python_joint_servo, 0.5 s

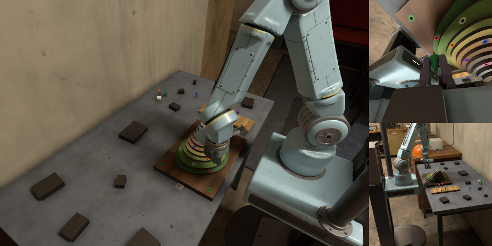R joints -23 26 26 136 -39 40 -9, 297 209 911, -5 -18 -98, 95 -31 0, 16. Torso joints 520. Base. Camera 164 674 1445, 37 -67 -64, -85 -52 5
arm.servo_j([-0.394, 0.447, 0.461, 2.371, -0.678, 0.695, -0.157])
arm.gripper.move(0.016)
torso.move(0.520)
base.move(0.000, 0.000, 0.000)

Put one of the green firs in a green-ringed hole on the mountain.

arm.servo_j([-0.601, 0.621, 0.398, 2.312, -0.783, 0.587, 0.079])
arm.gripper.move(0.000)
